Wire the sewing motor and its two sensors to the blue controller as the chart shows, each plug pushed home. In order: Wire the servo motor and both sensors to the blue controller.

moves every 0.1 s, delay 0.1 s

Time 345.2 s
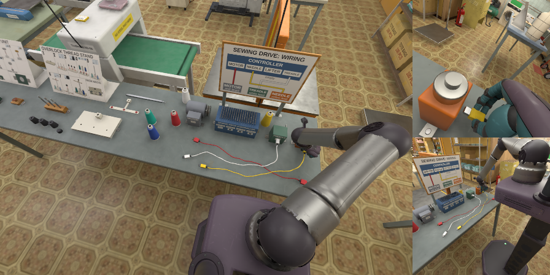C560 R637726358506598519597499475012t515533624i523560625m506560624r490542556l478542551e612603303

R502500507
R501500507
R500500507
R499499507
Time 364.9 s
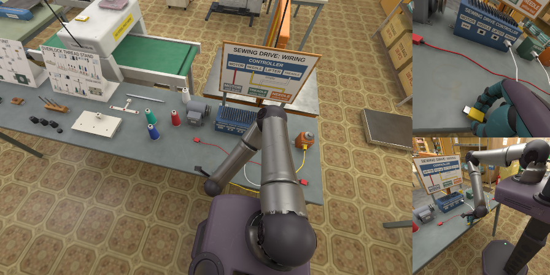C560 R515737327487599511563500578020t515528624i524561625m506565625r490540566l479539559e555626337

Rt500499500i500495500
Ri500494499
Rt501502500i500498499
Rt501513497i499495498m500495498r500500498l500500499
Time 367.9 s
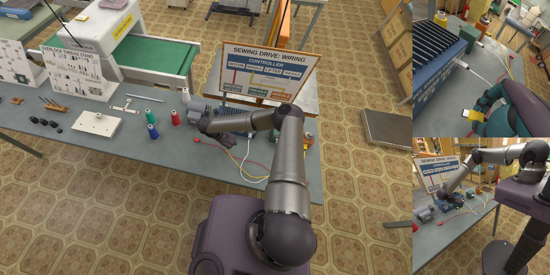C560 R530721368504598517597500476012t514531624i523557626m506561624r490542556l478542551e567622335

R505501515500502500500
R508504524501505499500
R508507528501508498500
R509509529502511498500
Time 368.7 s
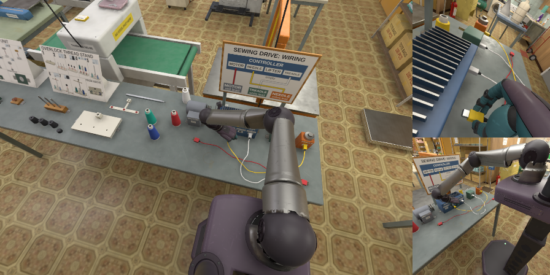C560 R534725381510598518592498461012t514531624i523557626m506561624r490542556l478542551e560628336

hold
hold
hold
R502500501501500499500
R502500504
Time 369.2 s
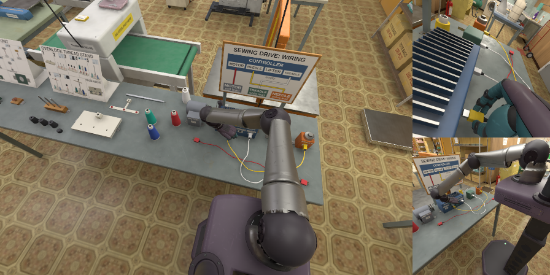C560 R534726383510598518591498459012t514531624i523557626m506561624r490542556l478542551e559629336

R503500507
R503499507501500500500
R503499507
R502499507
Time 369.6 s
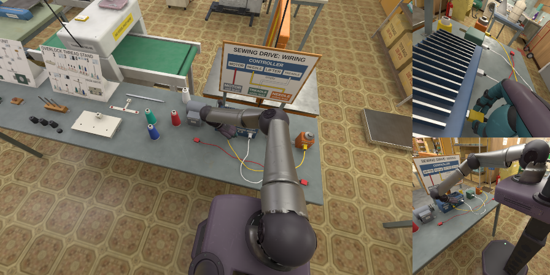C560 R535726385511598518591497459012t514531624i523557626m506561624r490542556l478542551e558629336

R501499507
R501499508
R502499509t506523492i498483493m499491496r500501500
R501499509
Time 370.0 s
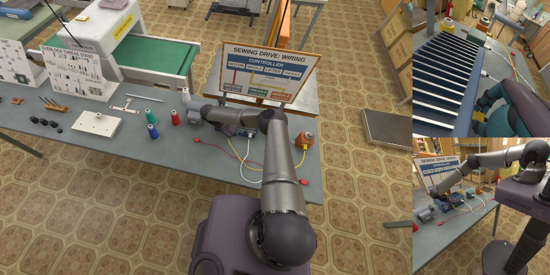C560 R535726387511598518591497459012t513532623i523557626m506561624r490542556l478542551e557630337

R502498510
R501498511
R501498511
R501499508t508522492m500490496
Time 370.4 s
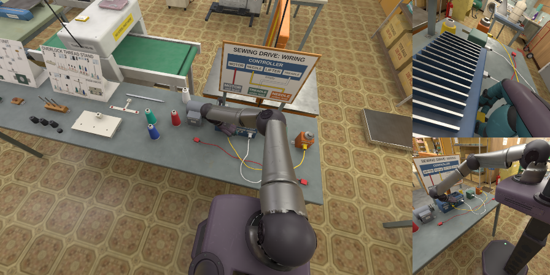C560 R535726389511598518591497459012t512532623i526557626m505561624r490543556l478542551e556630337

R501499503t506523491i495486494m500491496
R501499500
R501499498
R501499497
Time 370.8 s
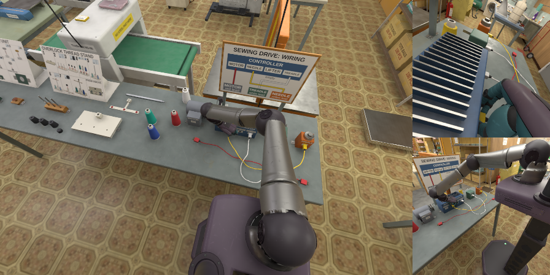C560 R535726389511598518591497459012t511533623i524558626m506562624r490543556l478542551e556630337

R501499497
hold
hold
hold
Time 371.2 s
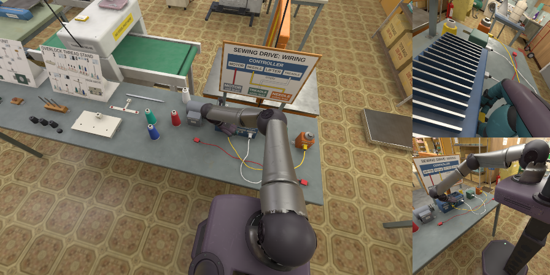C560 R536726389511598519591498459012t512532623i524558626m506561624r490543556l478542551e557630336

hold
Rt504518494i498489496m500493497
Rt501506498i499496499m500498499
Rt500499500i500501500m500501500
Rt500497500i500503500m500503500
Rt500497500i500504500m500504500
hold
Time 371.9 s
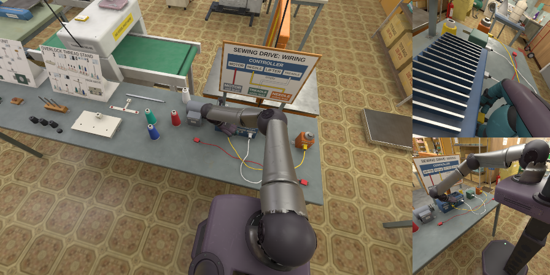C560 R536726388511598519591498459019t512528623i524561626m506564624r490543556l478542551e557630336

Ri500503500m500499500
Rt502500501i500505500m500499501r500500503l500499501
R500498498t502499501i500505499m500501501r500499504l501498505
R500492496501500501500t502499501m500503501r500496505l500498504
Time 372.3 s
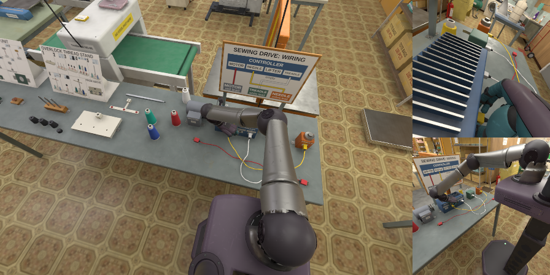C560 R536726388511598519591498459023t513527624i524566626m506565625r490543559l478540553e557630336

R499483492501500502500t502498500i500503499m500504500r500498505l500499503
R497469483t501498500i500502500m500503500r500500504l500499505
R494459471r500501503l501500504e524473498
R490454454500500501500r500500502l501500503
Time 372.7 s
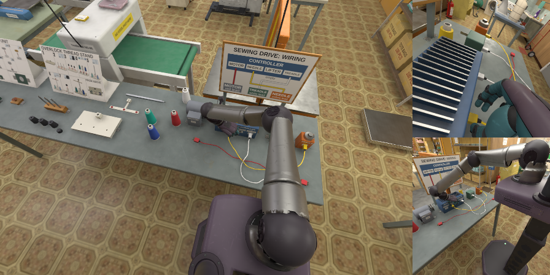C560 R535720385509598520591500459028t515525624i524568625m506568625r490541564l478539558e560626336

R487456441
R485460436r500499501
R486465439e507463497
R489473451r500500501e502470498
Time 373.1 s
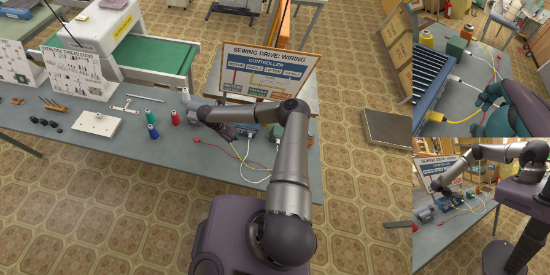C560 R529705366509598520591500459028t514525624i524569625m506569625r490540566l479539559e569613335

R493481464
R497489479
hold
R500498496
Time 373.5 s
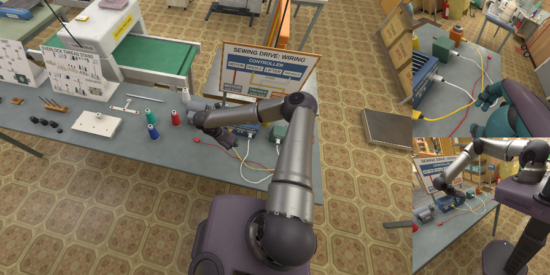C560 R528700357509598520591500459028t514525624i524569625m506569625r490540566l479539559e570608334

hold
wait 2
B500504500
B500515500
B500530500
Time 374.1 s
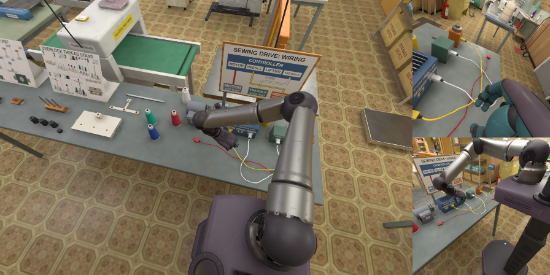C560 R527700357509598520591500459028t514525624i524569625m506569625r490540566l479539559e569608334

B500544500
B500553500
B500556500
B500553500
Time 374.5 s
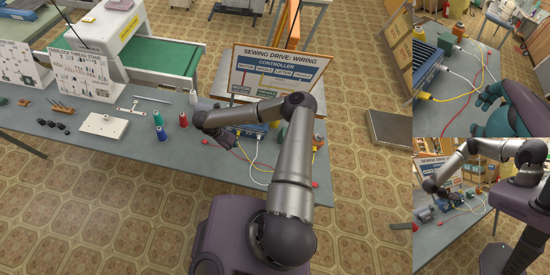C560 R527700357509598520591500459028t514525624i524569625m506569625r490540566l479539559e566608335

B500545500
B500532500
B500517500
hold
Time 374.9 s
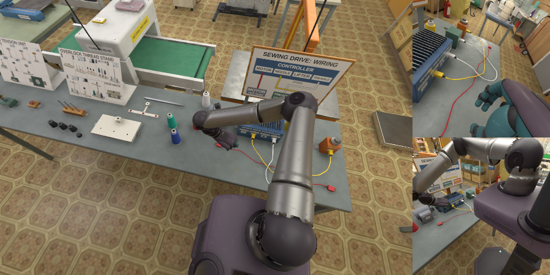C560 R529700356509598519591500459028t514525624i524569625m506569625r490540566l479539559e571607334

hold
hold
hold
hold
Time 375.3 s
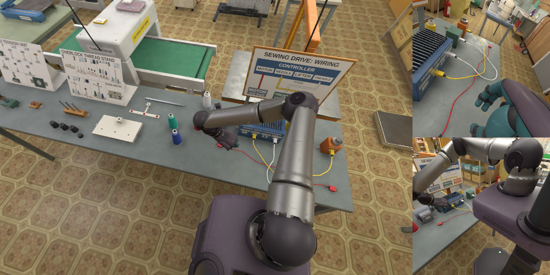C560 R528700357509598520591500459028t514525624i524569625m506569625r490540566l479539559e569608334

hold
hold
R500501500500496500500t501497500i500503500m500503500
R499504501500492500500t501494500i500506500m500506500
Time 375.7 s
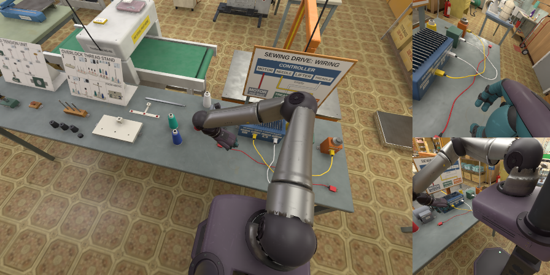C560 R527700356509598520591500459029t515525624i524569625m506569625r490540566l479539559e569608334

R498509503500484500500t500495500i500505500
R497513505500478500500t500497500
R496517507499470501500
R494519508499465501500
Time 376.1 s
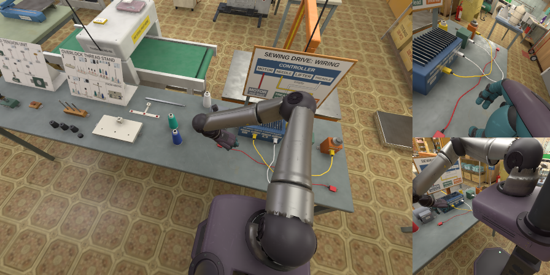C560 R527703358506598520596500472039t515520624i524574625m506574625r490540566l479539559e568608334

R493521509499462500500
R493522509499461500500e500501500
R493522510499461500500
R494522510499461500500
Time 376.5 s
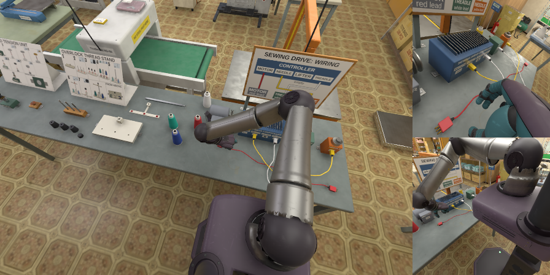C560 R524710361498598520599500512040t515520624i524574625m506575625r490540566l479539559e567607335

R494522510500461500500
R493522510500461500500
R493522510500461500500
R493522510500462500500e508500498
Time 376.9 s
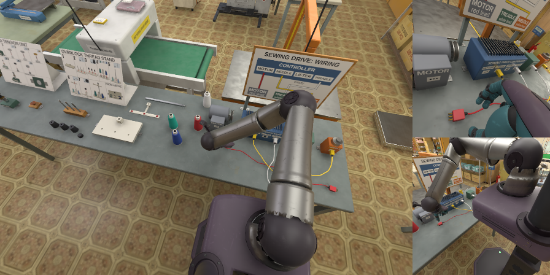C560 R521718365489598515581500558040t515520624i524574625m506575625r490540566l479539559e568606334

R494520509500464499500e508503498
R495518508500468499500
R496514506500475500500
R497509504500482500500
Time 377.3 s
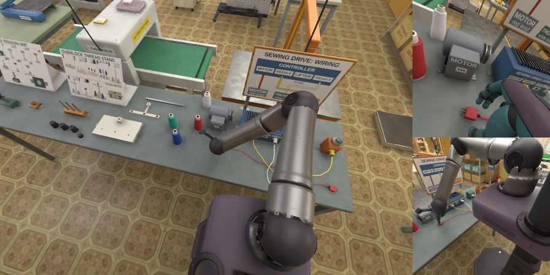C560 R519725368485599509552500585040t515520624i524574625m506575625r490540566l479539559e570607334

R499505502
hold
hold
hold
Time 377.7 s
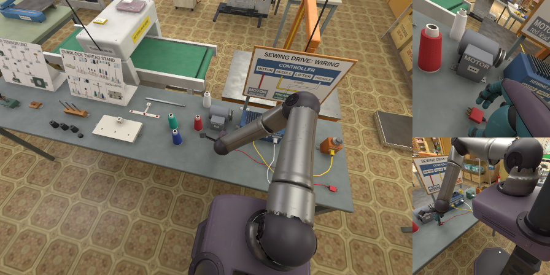C560 R518727369484599507541500591040t515520624i524574625m506575625r490540566l479539559e571607334

hold
R503501500t500504500i500499500m500499500
R505504502t501511498i499495499m500496499r500500498l500500499
R509509505t500504500i500498500m500499500r500500499l501500500
R512514506t500510498i499495499m500495499r500500498l500500498
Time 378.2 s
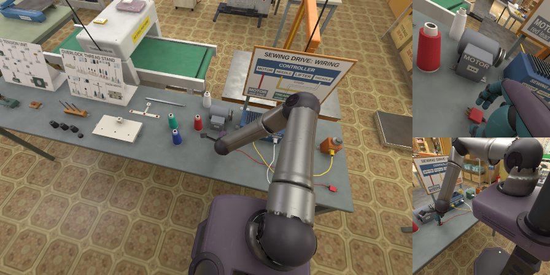C560 R519729370484599507542500591030t516527623i523571625m506572624r490540565l479539559e571608334

R512518506t499495501i500501501m500500501r500500501l500500501
R510520505
R506518503
R503514501500499500500t500504500i500495500m500495500
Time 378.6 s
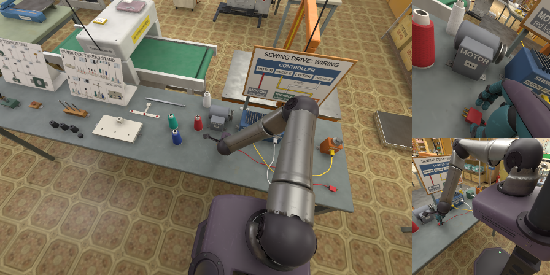C560 R522735372484599507542500591034t515523624i523572626m506572625r490540566l479539560e572613334

Rt500505500i500494500
R501503499t500505500i500494500m500495500
Rt500504500i500494500m500495500
Rt500499500i500499500m500495500
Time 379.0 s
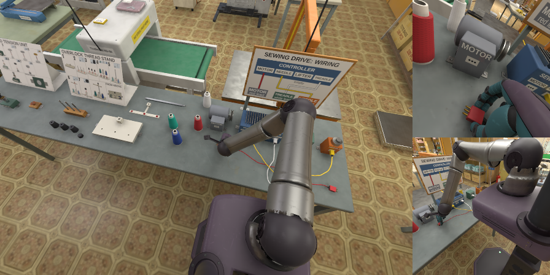C560 R522737372484599507541500591023t515527625i524565626m506565626r490540566l479539560e572614334

Rt501504499i500497499m500498499
Rt502516495i499492497m500495497r500500498l500500498
Rt502526491i498488496m500491495r500500497l501500497
R500498499t502527491i498487496m500489496r500500497
R500492499r500500497l501501497e506496498
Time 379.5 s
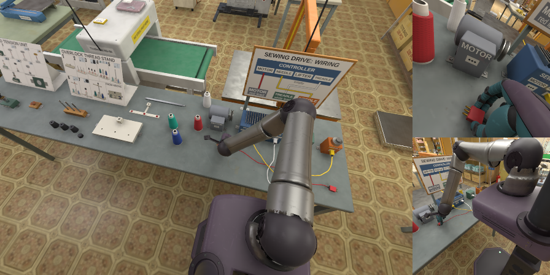C560 R522737372484599507541500591020t515529624i523564625m506565625r490540563l479539557e572614334

R500484499500502500500t503525491m499489496r500500497e505490498
R498475499501508500500i498486496m499488495r500500497l500500498e501485499
R495470499501516500500r500500497l500500498
R492475499500524500500
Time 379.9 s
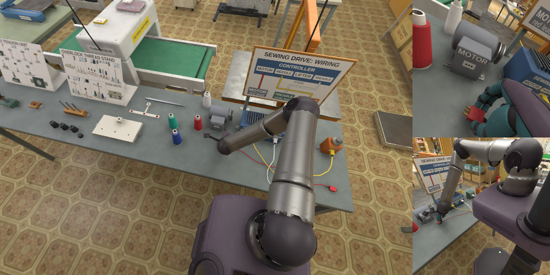C560 R522730372485598508547500588020t515530624i523565626m506565625r490540560l479540554e572610333

R490482499500531501500r500501497l500501498
R489490499500534500500
R488493499500535500500
R488494499500536500500i499486495r499501499l500501499
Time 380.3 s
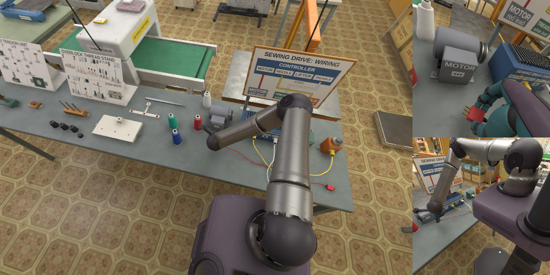C560 R518726373488598513575500566020t515530624i523565626m506565625r490541557l479541552e565611336

R488493499500536500500
R488494498499536500500
R488493499499535500500r500502499e479520503
R488494499499535500500
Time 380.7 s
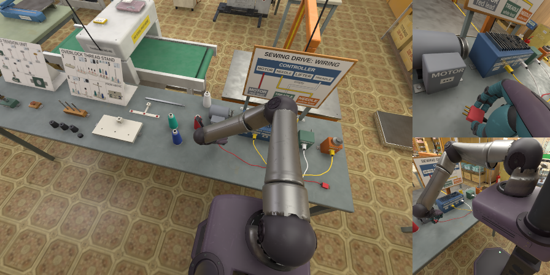C560 R515724373493598517594500535020t515530624i524564625m506565625r490542557l478541552e559615337

R488494499500535500500
R489495499500534500500
R489494499500532500500
R492495500500526500500
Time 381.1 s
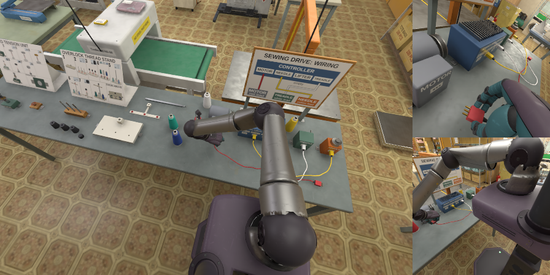C560 R512724373500598517600500497020t515530624i524564625m506565625r490543556l478542551e552623338

R494496499500519500500
hold
hold
hold
